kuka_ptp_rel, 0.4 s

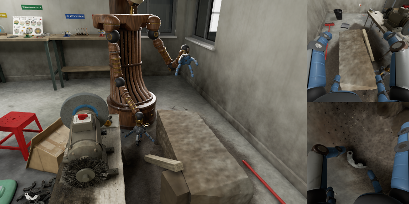R joints -32 3 32 59 -2 -61 50, 484 -218 46, 0 0 -100, 65 -76 0, 106, tips 0 -63 179, 144 0 159, 0 62 179, -147 0 157. L joints 80 31 -74 135 56 -76 130, 643 197 758, 66 -56 -50, -13 -74 66, 195, tips 0 110 179, 110 0 179, 0 -110 179, -110 0 179. Torso joints 31. Base. Camera 1812 -1103 1257, -70 56 -44, 61 79 3

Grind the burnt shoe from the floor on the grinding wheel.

R: PTP_REL {A1 -0.75, A2 2.41, A3 3.73, A4 -5.43, A5 -1.93, A6 3.53, A7 -1.76}
R: GRIP(105.8)
